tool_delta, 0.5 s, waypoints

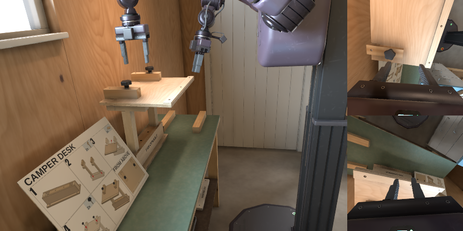R 75 224 1065, -28 94 -20, 21 -14 -97, 31. L -150 142 933, 0 100 0, 98 0 -21, 70. Base. Camera 609, -3 37 93, 100 9 0

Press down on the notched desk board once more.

R512479549500500500469 L500500500500500500500 B500500500
